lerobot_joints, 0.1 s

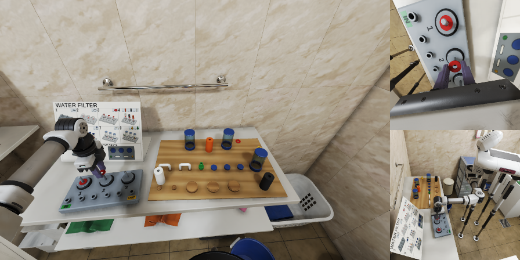R joints -111 93 89 89 86 92 84, 462 515 919, -1 -1 -100, 88 48 -1, 28. Torso joints 630. Base. Head 20 39. Camera 251 29 1433, 73 27 -63, 34 -94 0
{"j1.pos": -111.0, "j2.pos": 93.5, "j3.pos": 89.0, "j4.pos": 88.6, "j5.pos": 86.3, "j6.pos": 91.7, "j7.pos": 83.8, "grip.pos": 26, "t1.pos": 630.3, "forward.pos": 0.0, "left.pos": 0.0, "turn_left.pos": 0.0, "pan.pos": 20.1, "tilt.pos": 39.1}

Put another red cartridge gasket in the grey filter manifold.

{"j1.pos": -111.4, "j2.pos": 93.0, "j3.pos": 89.4, "j4.pos": 89.4, "j5.pos": 87.2, "j6.pos": 90.7, "j7.pos": 83.5, "grip.pos": 19, "t1.pos": 630.2, "forward.pos": -0.2, "left.pos": 0.1, "turn_left.pos": 0.0, "pan.pos": 20.1, "tilt.pos": 39.1}
